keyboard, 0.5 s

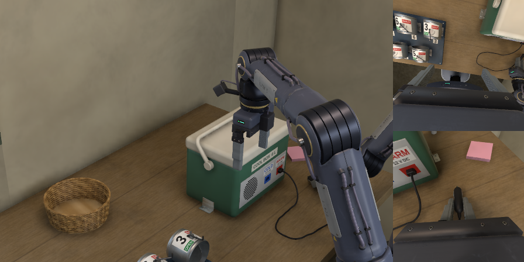R 387 1000 1507, -38 71 60, 85 0 53, 20. L 143 727 1211, 0 100 0, 56 0 83, 110. Base. Camera 1828, 1 48 87, 100 -2 0

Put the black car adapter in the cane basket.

R> r52 x19 L> r52
